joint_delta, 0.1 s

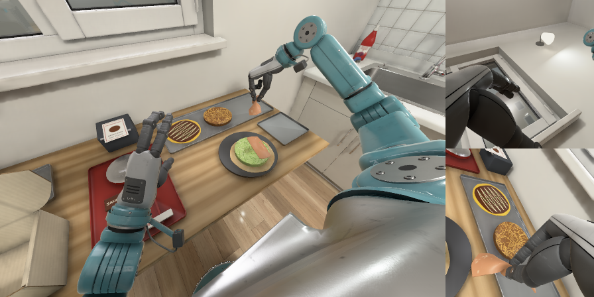R joints 49 69 -11 96 88 -85 -18, 504 -428 157, 0 1 -100, 84 54 0, 0, tips 14 37 125, 17 52 126, 7 45 62. L joints 15 9 -46 134 -17 -16 17, 412 -73 209, 75 -63 -20, -8 22 -97, 96, tips 15 12 123, 21 -106 124, 4 -106 125. Torso joints 242. Base. Head -34 49. Camera 159 -45 444, 55 -37 -75, -56 -83 0

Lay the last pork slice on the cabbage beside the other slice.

R502500499502499498502500t501513495i502487495m500500500 L500502500501501500500500 B498498478
